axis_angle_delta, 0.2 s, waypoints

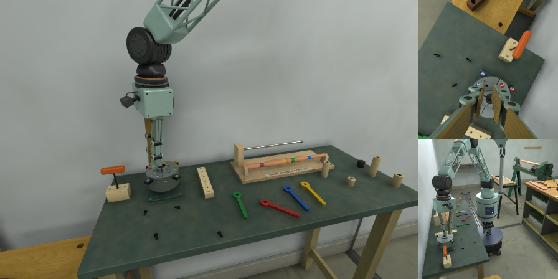R 767 -522 1008, 11 -6 -99, 35 -93 10, 19. Base. Camera 699 93 1325, -17 -90 -40, -98 21 -4

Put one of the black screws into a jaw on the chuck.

position: 0.3 2.4 -0.4; rotation: -0.03 -0.38 -0.92 18.6
base: 0.0 0.0 0.0
